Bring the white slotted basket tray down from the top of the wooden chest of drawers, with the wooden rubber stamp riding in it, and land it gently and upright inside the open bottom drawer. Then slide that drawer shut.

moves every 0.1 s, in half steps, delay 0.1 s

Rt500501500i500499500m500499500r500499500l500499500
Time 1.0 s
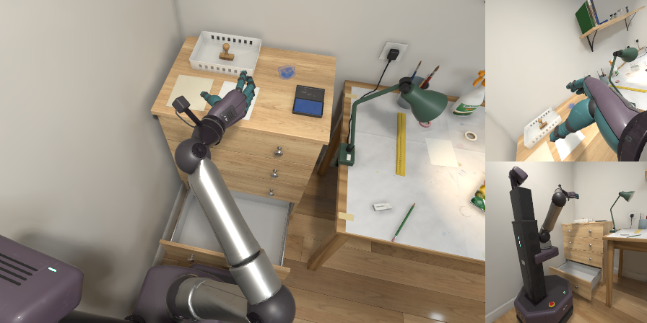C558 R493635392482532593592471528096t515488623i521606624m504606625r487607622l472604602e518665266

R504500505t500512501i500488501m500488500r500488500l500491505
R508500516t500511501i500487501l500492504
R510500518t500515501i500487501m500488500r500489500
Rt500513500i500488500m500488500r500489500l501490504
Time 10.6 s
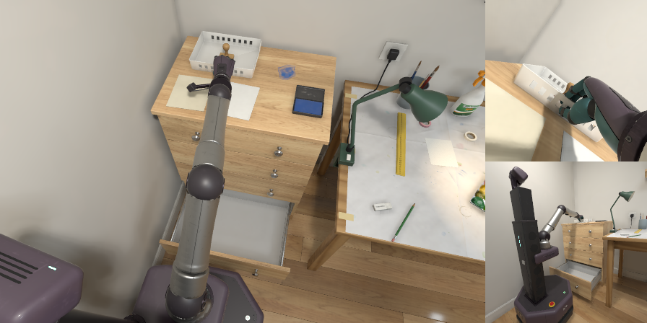C558 R484701482503576565503435576002t515538624i521558625m504552624r487551622l472556610e480671339

R500492497
R501486494i500488496
R499472493
R498456488
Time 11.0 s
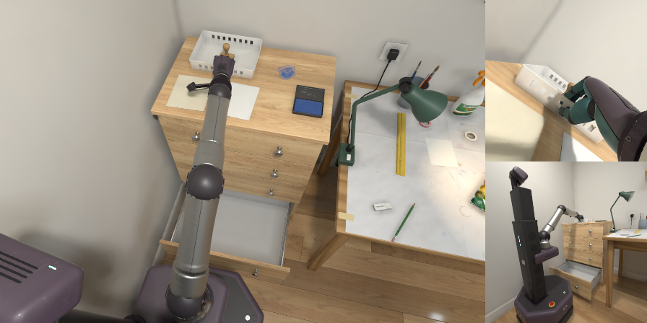C558 R484701482503576565503435576002t516538624i521557625m505552624r487550621l472554609e480671339

R497446487t502524490m500497498l500499500
R498446486
R498458488504500499500
hold
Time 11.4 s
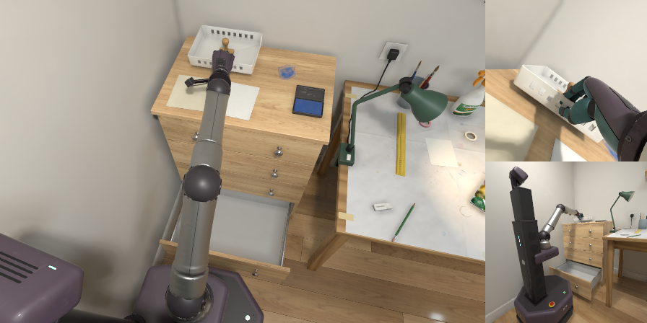C558 R484693480503576565503435576002t516538624i522557625m505552624r487550621l472554609e478668337

hold
hold
hold
R509494480503494500500
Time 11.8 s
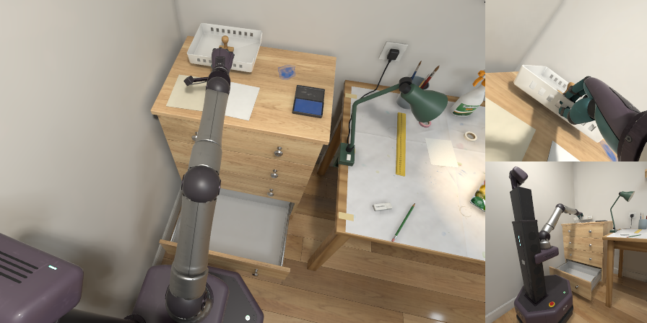C558 R484691480503576565503435576002t516538624i522557625m505552624r487550621l472554609e478668336

R516494460501486502500
R526490437500476500500m500497499l500498499
R529484422500468500500
R533480405500460500500
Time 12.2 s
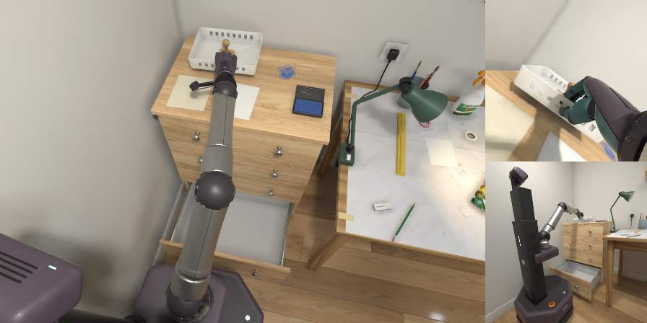C558 R486692475499576565498435576002t516538624i522557625m505552624r487550621l472554609e487666332

R535476392501456502500
R539474384500452503500
R539476381500450503500
R538478380500450503500
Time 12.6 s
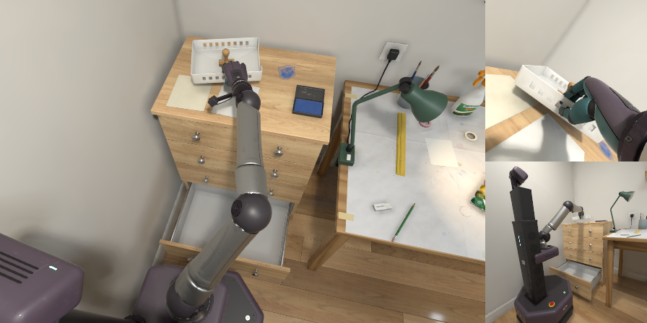C558 R492689456482578560478437574002t516538624i522557625m505552624r487550621l472553609e510669318

R537484378501450502500
R533486377501450502500
R530492376500450503500
R526496375498450501500
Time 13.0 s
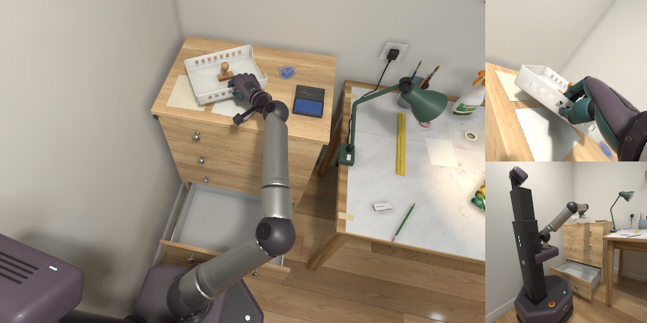C558 R498687436466578552458437566002t516538624i522557625m505552624r487550621l472553609e524675306

R523498374498450501500i498488495m500498499l501499500
R519500372500450503500
R518502371500450503500
R515506371500450503500
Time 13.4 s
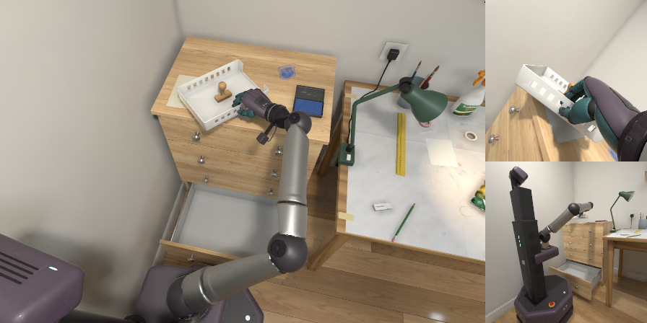C558 R502687414453578540442438552001t516538624i521556625m505552625r487550621l472553609e531680297

R512506370501448502500
R511508369501448502500
R511510369500450503500
R510522372498450501500
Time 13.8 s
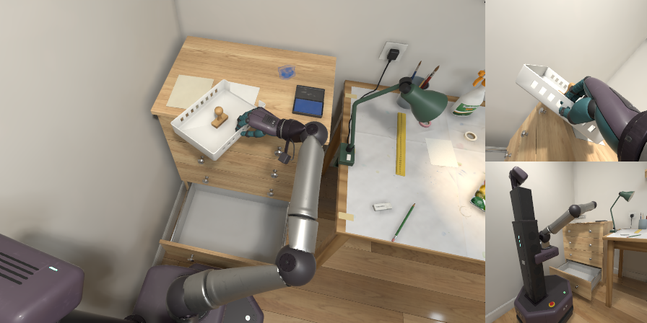C558 R505689392444579525429438534001t516538624i520557625m505552625r487550621l472553609e536684290

R510538377498452501500
R508570400498460501500
R507598424500470503500
R504620455500480503500
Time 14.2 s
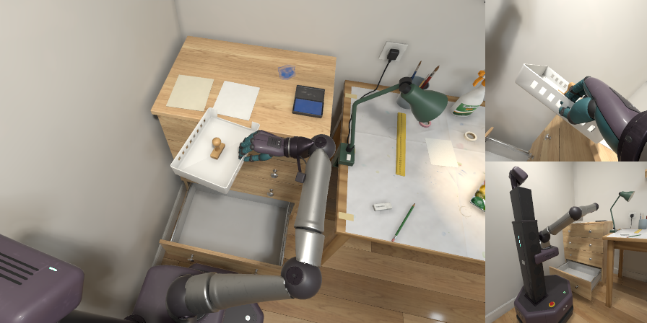C558 R506695375440579512423439517001t516538624i520556625m505552625r487550621l472553609e539689284

R502630480
R499634496
R498636501
R500636503e525570502
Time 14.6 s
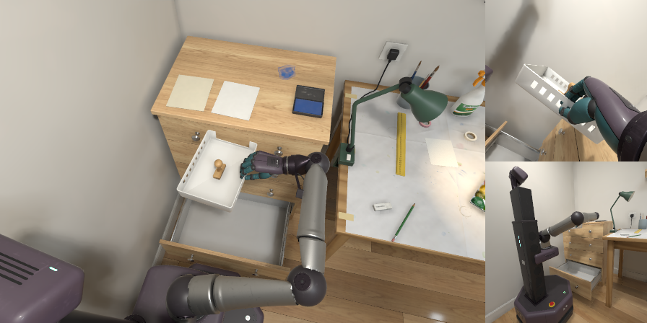C558 R507719369439579506422438511001t516538624i520557625m505552625r487550621l472553609e544698281

R501636504m500499500r501499500l500499500
R501634504
R499634506
R498634504
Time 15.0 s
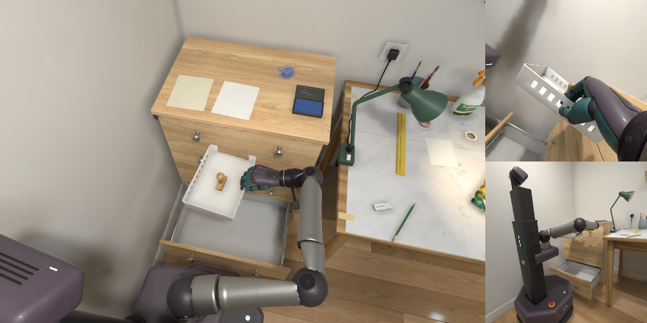C558 R508743370439579506422438511001t516538624i520557625m505552625r488550621l471553609e548710282

R498636504
R500634503
R501634504t502524489l501498499
R501630504
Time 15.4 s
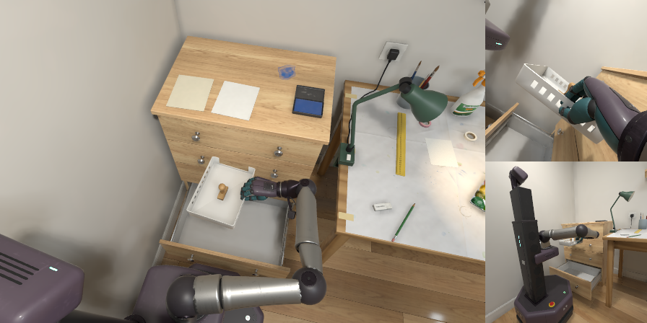C558 R508764371438579506422438511001t516538624i520557625m505552625r488550621l471553609e550721284

R501624504
R501608504e499568524
R500592503e498562523
R500570503e497548518
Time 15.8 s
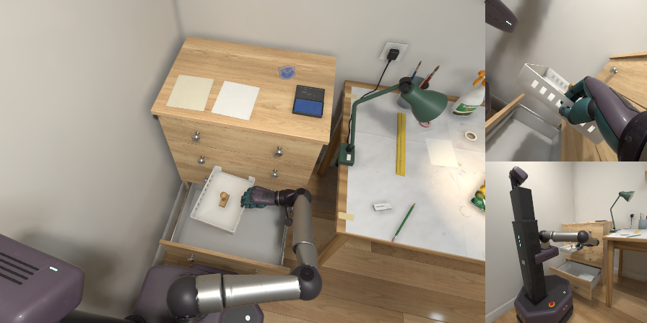C558 R508787372438579506422438511001t516539624i520557625m505552625r488550621l471552609e550733288

R498550501e497536515
R500526500
R499510498
hold
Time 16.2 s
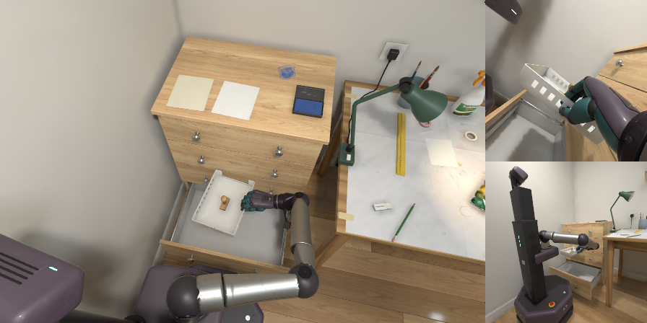C558 R508796373439579506422438511001t516539624i520557625m505552625r488550621l471552609e550739290

hold
R499498498500500503500
hold
R500500500
R500508500e500514503
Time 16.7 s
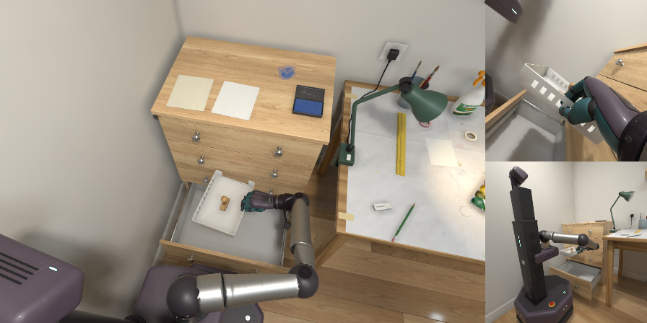C558 R508796373438579505422438511001t516539624i520557625m505552625r488550621l471552609e550740290

R500520500500500503500e500528500
R499536498t501523490l502499500e500544500
R499548498e500554500
R499560498e498562501
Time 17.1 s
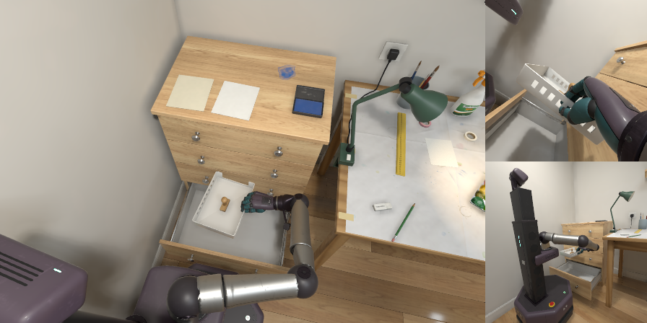C558 R508800373438578505422438511001t516539624i520557625m505552625r488550621l472552609e550743291

R500560500e498560501
R500558500e498560501
R499550498e500556500
R499548498e500556500
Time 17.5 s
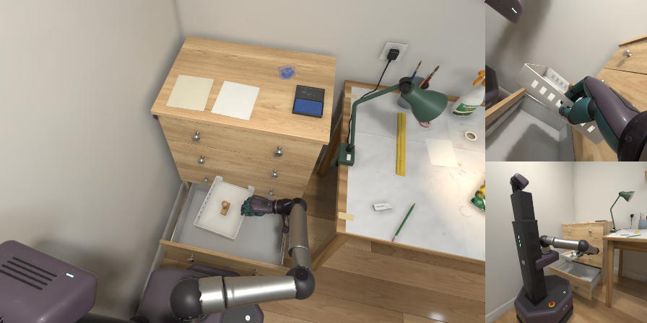C558 R508810373438578505422438511001t516539624i520557625m505552625r488550621l472553609e550753291

R499548498e500556500
R500550500e500556500
R500552500e500558500
R500554500e500558500
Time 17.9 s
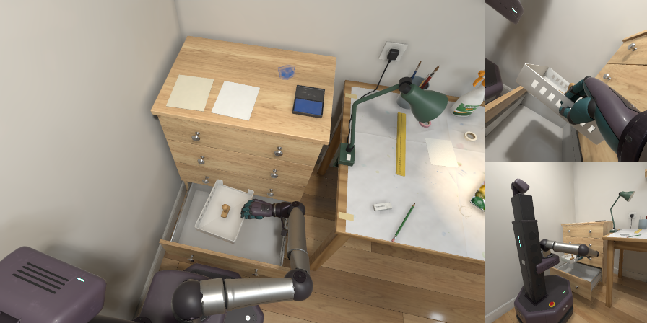C558 R508818373438578505422438511001t516539624i520557625m505552625r488550621l472553609e550762291

R499554498r499500500l501498499e500560500
R499554498e500560500
R499552498e500558500
R500546500r501499499e500556497
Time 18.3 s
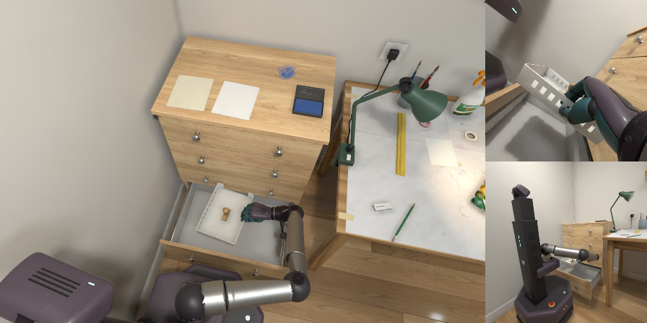C558 R508829373438578505422438511001t516539624i520557625m505552625r487550621l472552609e550772291

R500536500e500550497
R500522500e500536497
hold
hold
